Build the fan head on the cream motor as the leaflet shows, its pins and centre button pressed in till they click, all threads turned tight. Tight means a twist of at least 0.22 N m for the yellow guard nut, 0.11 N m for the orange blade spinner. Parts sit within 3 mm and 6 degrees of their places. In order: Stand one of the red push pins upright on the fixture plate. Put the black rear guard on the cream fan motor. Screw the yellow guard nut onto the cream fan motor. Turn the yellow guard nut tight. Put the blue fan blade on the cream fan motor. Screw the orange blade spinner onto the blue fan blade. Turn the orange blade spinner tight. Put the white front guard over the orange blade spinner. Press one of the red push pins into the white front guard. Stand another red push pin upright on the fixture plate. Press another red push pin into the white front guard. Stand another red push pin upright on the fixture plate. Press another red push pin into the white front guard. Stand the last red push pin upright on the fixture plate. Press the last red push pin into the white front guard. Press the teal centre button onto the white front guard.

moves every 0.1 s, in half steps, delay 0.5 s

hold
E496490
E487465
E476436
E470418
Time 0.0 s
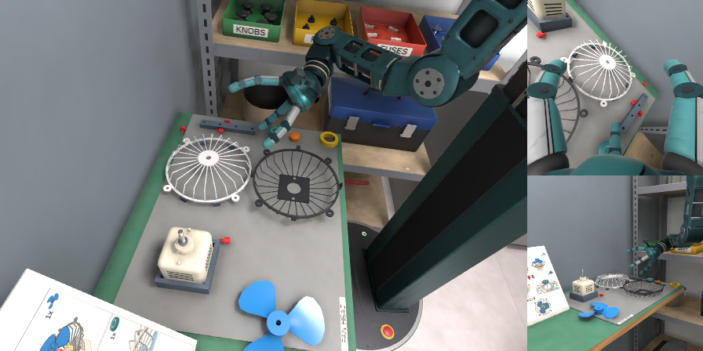C551 R504612384420552470466503594148t500416653i573542653m427542653e584568368

E472422
E481447
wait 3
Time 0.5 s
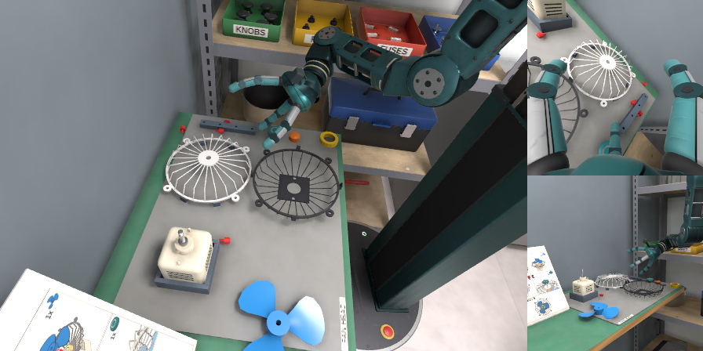C551 R504612384420552470466503594148t500416653i573542653m427542653e584568368

hold
hold
hold
R499492492518496500500t500503500i498499500m502499500
R498484480538488499500t500508500i493496500m507496500
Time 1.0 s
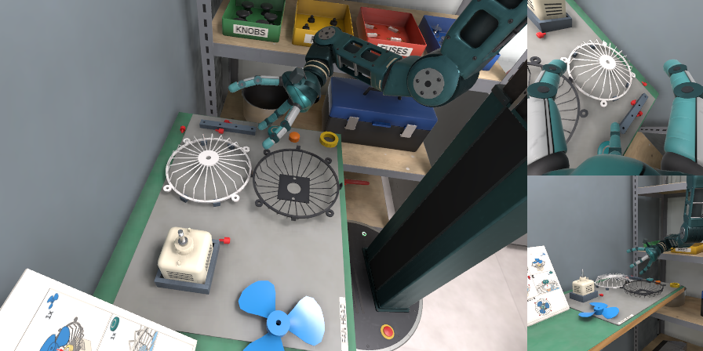C551 R504612384420552470466503594148t500416653i573542653m427542653e584568368

R496486453551478496500t500512500i490494500m510494500
R492492427555468493500t500510500i491495500m509495500
R490494407553462495500t500507500i491495500m509495500
R489496397548458498500t500505500i491495500m509495500
R490498393544456502500t500505500i491495500m509495500
R490500393540456504500t500506500i491495500m509495500
R490506393536456503500t500507500i491495500m509495500
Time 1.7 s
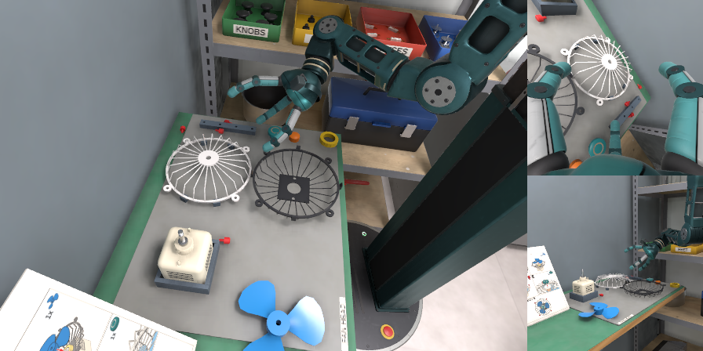C551 R503610379423559476458481589135t500424653i566538653m434538653e587568362

R489514395536458501500t500508500i490494500m510494500
R489534401538460497500t500508500i490494500m510494500
R490554411539462493500t500508500i490494500m510494500
R492572433539468487500t500508500i490494500m510494500
R494578455537476485500t500508500i489494500m511494500
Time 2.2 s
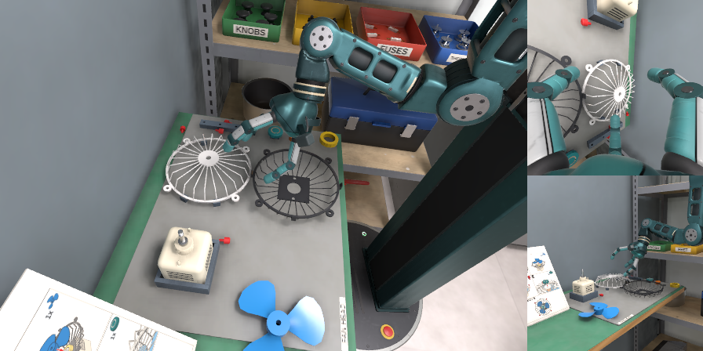C551 R501610352432570479431449550106t500435653i552530653m448530653e591569358

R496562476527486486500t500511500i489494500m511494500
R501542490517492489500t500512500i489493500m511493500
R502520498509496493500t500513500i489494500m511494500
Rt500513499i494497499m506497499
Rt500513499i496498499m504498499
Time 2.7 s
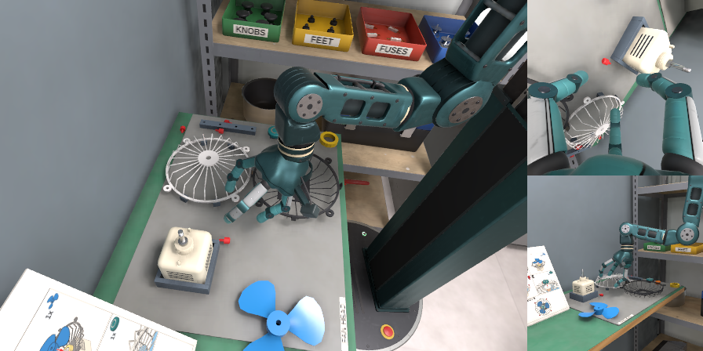C551 R498622328443581484418442502075t500448653i537521653m463521653e580568354

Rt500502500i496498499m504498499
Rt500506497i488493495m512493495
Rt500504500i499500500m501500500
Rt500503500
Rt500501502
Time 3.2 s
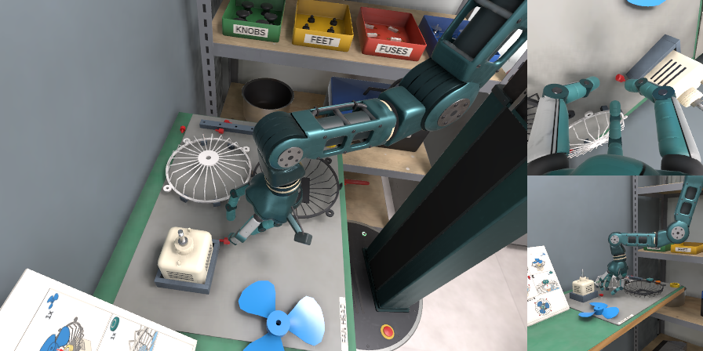C551 R498632325451587493414450487039t500467653i521512653m479512653e573566350

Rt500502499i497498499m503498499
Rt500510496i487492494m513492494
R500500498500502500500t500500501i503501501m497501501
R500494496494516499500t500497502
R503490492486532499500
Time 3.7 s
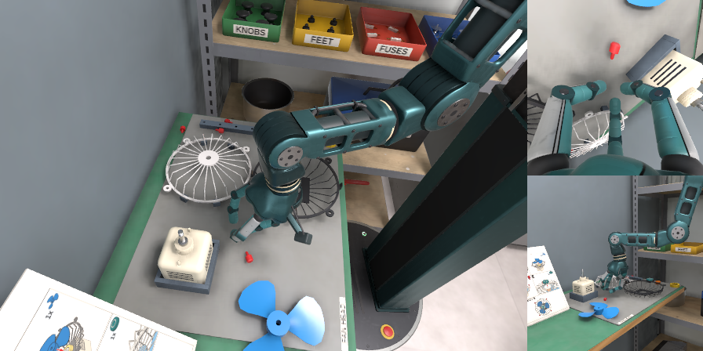C551 R498632325451587493414450487025t500476652i517510651m483510651e573566350

R509490485481546492500
R514492477477556486500
R519496470478558478500
R519498464479558470500
R517498463481556464500
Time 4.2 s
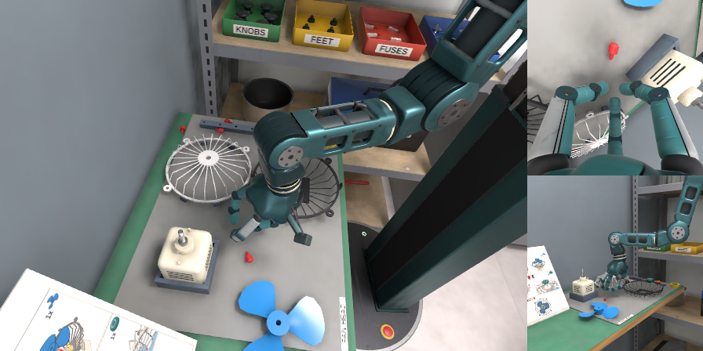C551 R498632325451587493414450489019t500479651i514508650m486508650e573566350

R515500469485554463500
R510500479489548461500
R505500488493542463500
R502498496497530472500
R500498498498518480500
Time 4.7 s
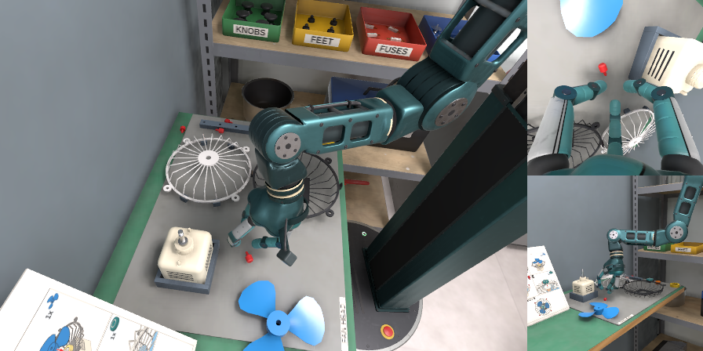C551 R502630318463593499417467544030t500477653i520512653m480512653e570566349

R500500500499508490500
R500500500
hold
hold
hold
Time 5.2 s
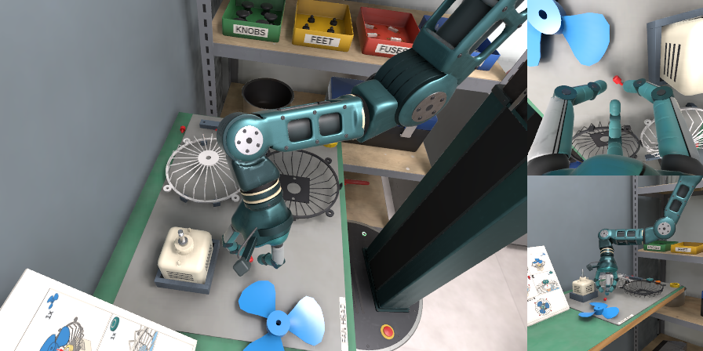C551 R505630313493600500435495576030t500477653i520512653m480512653e559562347

hold
hold
R499518494500504500500t500502499i497498499m503498499
R495534488500508500500t500509497i489494495m511494495
R495536490500506500500t500502500i497498499m503498499
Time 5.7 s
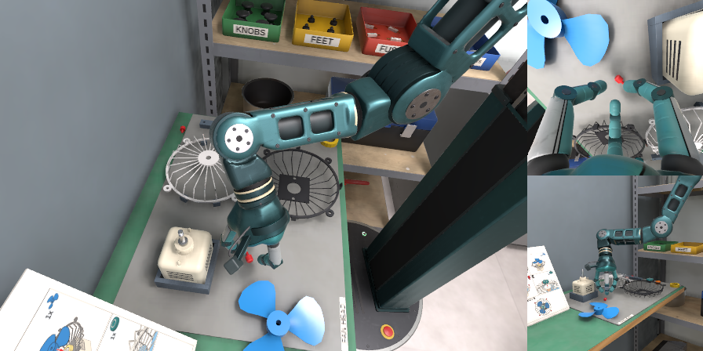C551 R506630312500600500439500580030t500477653i520512653m480512653e557561346

R498528496t500508497i490494495m510494495
R498522500t500498502i504502503m496502503
R500518500m495503503
R500512500
hold
hold
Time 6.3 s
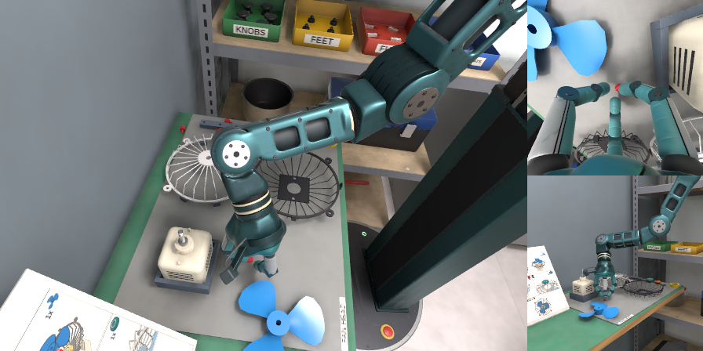C551 R505636311500600500442500582016t500482651i514508650m486508650e555560345

R500502500500502500500t500503500i498499500m502499500
Rt500505500i496498500m504498500
Rt500505500i496497500
Rt500504500i496497500m504498500
Rt500501499i498499499m502499499
Rt500504497i494496496m507496496
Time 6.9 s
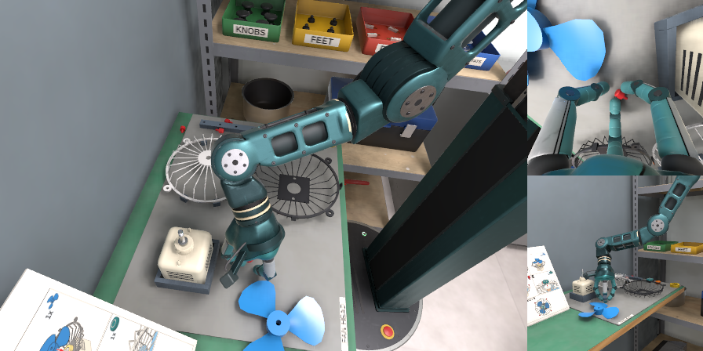C551 R505639311500600500442500582022t500481652i516510652m483510652e553559345

Rt500507496i489494493m511494493
Rt500507496i488493493m512493493
R500500500t500504498i489494494
hold
hold
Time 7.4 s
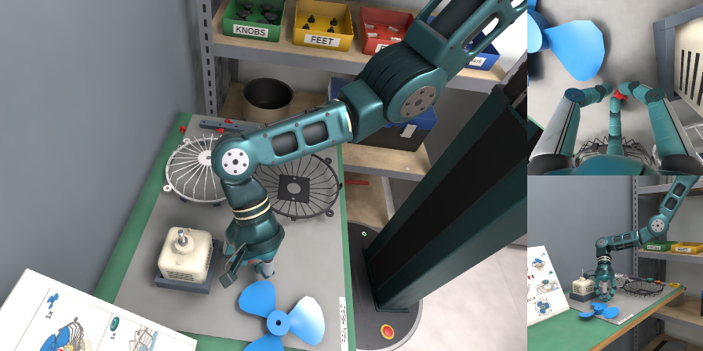C551 R505639310500600500443500582013t500487652i513508653m486508653e553559345

R500472502493502507500
R499446506484506517500
R504436520471514528500
R505434531459520534500
R506438547453528536500t500501500
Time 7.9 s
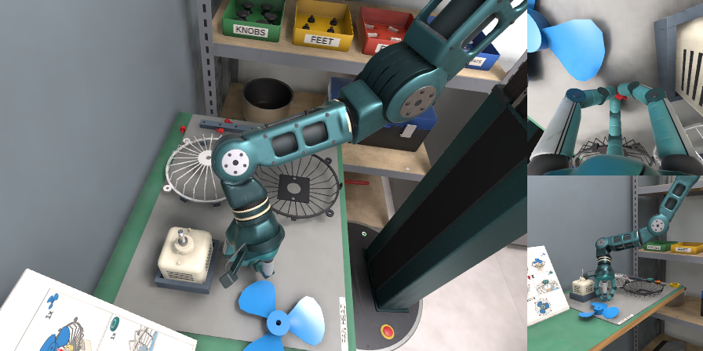C551 R505640311500600500443500582007t500493648i512507651m487508651e553559345

R501448574451542532500
R497464598450554524500
R494482608452560516500
R494496612459562510500
R496502612463562511500
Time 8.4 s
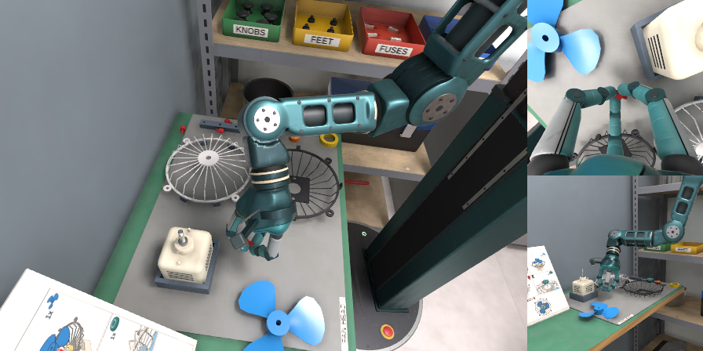C551 R505627314481596481451507587007t500493648i512507651m487508651e571566353

R496504612467562511500
R496504612469562511500
R496504610471560513500
R496504610474558516500
R494504610476556516500
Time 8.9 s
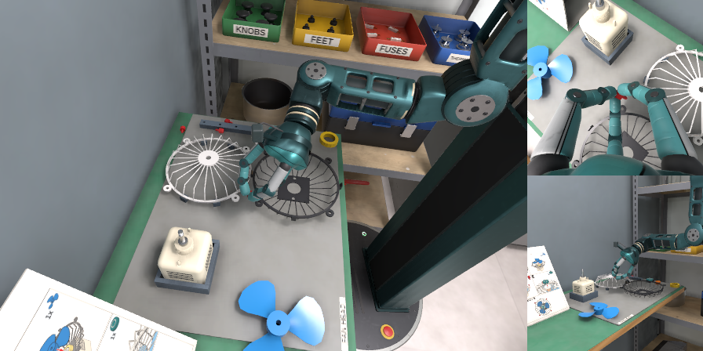C551 R503618338448576461491540591007t500493649i512507651m487508651e593569357

R494502612478554516500
R494504612478554518500
R494508610476554520500
R493518602474552516500
R495544582469550507500m511494494
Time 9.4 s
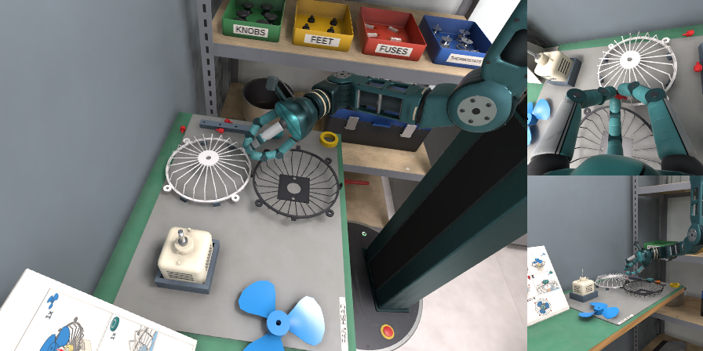C551 R502618368422558477529566569007t500493649i512507651m487508651e596569353

R497560556472542501500
R500554528482524498500
R501536510492510497500
R500516502
R500504500500502500500
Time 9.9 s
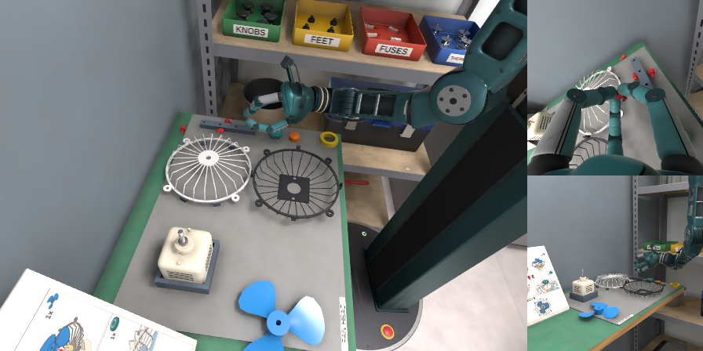C551 R500619398410542507542584534007t500493649i512507651m487508651e591569359

hold
hold
hold
Ri489495494
Ri489495494
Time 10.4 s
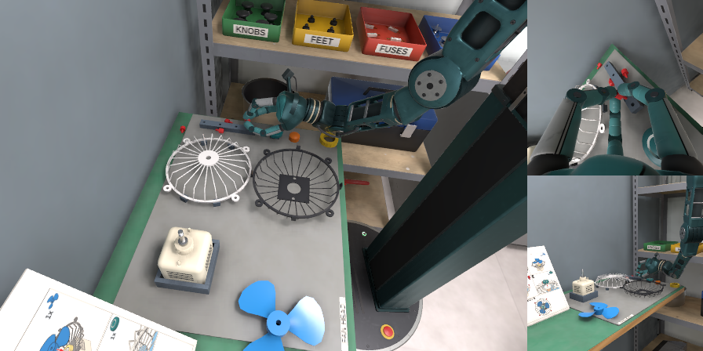C551 R500630406412544518546588512007t500493649i512507651m487508651e584568367

Ri489495494
Ri489495494
Ri489495494m512494494
R502504498i489495494m512494494
R507512495i489495494m512494494
R510516495i489495494m512494494
R508512499i489495494m512494494
R506510501i489495495m512494494
R504508500i489495495m512494494
